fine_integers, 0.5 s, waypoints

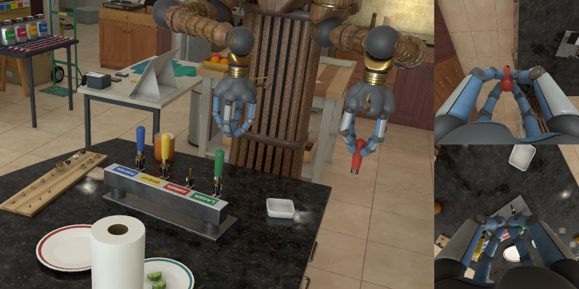R 736 133 291, 0 0 -100, 100 8 0, 14, tips 0 -17 177, 17 0 178, -1 16 178, -16 -1 178. L 795 529 360, 0 0 -100, 74 -67 0, 23, tips 0 22 178, 21 1 179, 0 -20 178, -22 0 179. Base. Camera 2074 653 860, -85 -36 -40, -42 90 8
73578,13274,29099,21311,23060,-9,1357,0,-1673,17739,1690,19,17817,-59,1644,17827,-1618,-72,17841,79550,52850,35970,28736,12660,-6,2259,0,2192,17844,2124,132,17867,2,-2027,17831,-2154,31,17861,0,0,0

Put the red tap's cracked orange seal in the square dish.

65688,27041,26070,22430,21949,35,0,100,-476,17041,-204,140,16719,-7,-146,16797,401,-99,16633,79515,52823,36031,28738,12658,3,785,-100,1283,17324,1125,3,17367,90,-524,17030,-1213,8,17445,-5,-8,4
